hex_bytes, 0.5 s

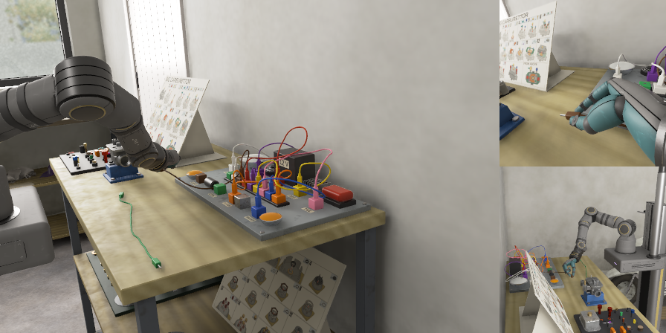R -260 320 1210, -43 60 68, 82 -6 57, 1, tips 13 29 104, 13 48 106, 6 38 54. Base. Camera 378, -2 26 96, 100 6 0

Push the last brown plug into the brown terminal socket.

B0894961F8AF443530FFB8008008008008008008007FC80C800800800
